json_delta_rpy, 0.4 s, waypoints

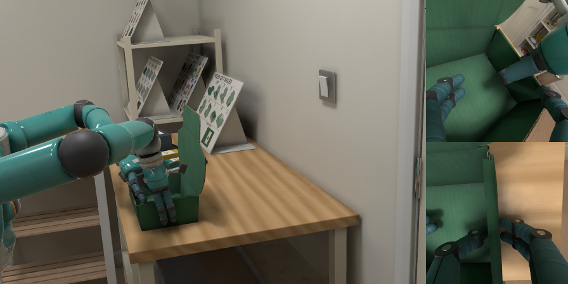R 545 -104 29, 18 1 -98, 0 -100 -1, 12, tips 0 -18 145, 12 11 146, -12 12 146. L 527 -40 55, 42 -65 -63, -55 -74 39, 111, tips 0 70 143, 12 -57 147, -12 -57 147. Base. Camera 390 -1341 539, 22 94 -25, 97 -24 -6

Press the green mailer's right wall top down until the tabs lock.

{"right": {"position": {"x": 2.0, "y": -0.3, "z": -0.8}, "rotation": {"roll": 0.0, "pitch": 0.2, "yaw": 0.0}, "grip": 0.06, "thumb": {"thumb_x": 0.0, "thumb_y": 2.2, "thumb_z": -0.7}, "index": {"index_x": 0.0, "index_y": -1.1, "index_z": -0.3}, "middle": {"middle_x": 0.0, "middle_y": -1.3, "middle_z": -0.3}}, "left": {"position": {"x": -5.8, "y": -1.4, "z": -0.5}, "rotation": {"roll": 6.7, "pitch": -1.6, "yaw": 0.5}, "grip": 0.51, "thumb": {"thumb_x": 0.0, "thumb_y": -47.4, "thumb_z": -0.9}, "middle": {"middle_x": 0.0, "middle_y": -0.7, "middle_z": -0.2}}, "base": {"forward": 0.0, "left": 0.1, "turn_left": 0.0}}
